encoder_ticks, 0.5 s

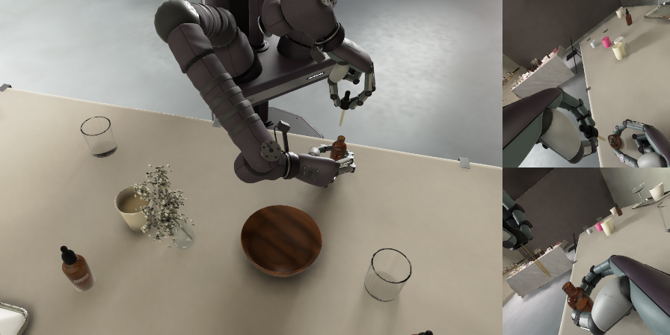R joints 34 43 26 87 45 57 -42, 589 -135 50, -34 87 -37, 93 37 1, 28, tips 16 18 140, 23 61 141, 7 61 141, -9 37 57, -23 36 52. L joints -68 58 -36 63 -21 86 102, 577 -133 203, 0 0 -100, -53 -85 0, 16, tips 15 -27 140, 24 -57 140, 6 -58 140, -9 -36 58, -23 -35 52. Torso joints 343. Camera 1112 -700 791, -59 35 -73, 51 86 -1
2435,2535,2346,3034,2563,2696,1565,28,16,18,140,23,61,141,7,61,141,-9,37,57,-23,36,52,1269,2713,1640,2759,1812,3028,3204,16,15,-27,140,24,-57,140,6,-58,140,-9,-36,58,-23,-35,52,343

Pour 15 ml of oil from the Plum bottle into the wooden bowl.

2406,2494,2335,2979,2562,2604,1584,13,19,59,125,20,40,132,6,39,130,-9,37,57,-23,36,52,1269,2713,1640,2760,1812,3028,3205,1,16,-34,138,23,-51,138,6,-54,138,-9,-37,58,-23,-35,52,344
